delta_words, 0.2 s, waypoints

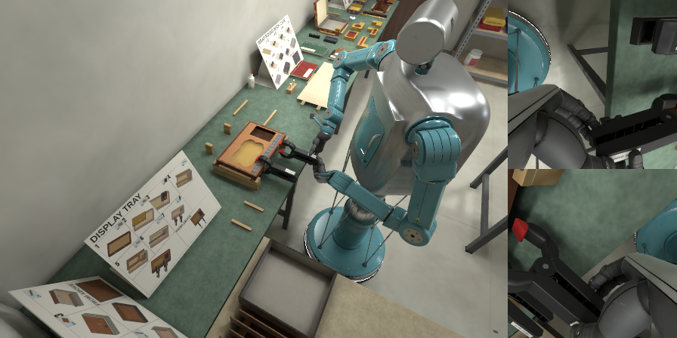R 256 937 860, -50 1 -87, -1 100 1, 39, tips 15 21 124, 25 76 125, 7 75 125. L 283 941 833, -18 -2 98, 0 -100 -2, 34, tips 14 -19 124, 21 -69 126, 4 -67 126. Base. Camera 1011, 0 76 65, 100 -1 0

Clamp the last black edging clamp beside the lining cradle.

R left 9 down 6 away 4 cw 1 close 15t503540484i497477494m499485496 L left 11 down 4 away 5 tipaway 0 close 15t502489498i500507498m501506499 B500500500
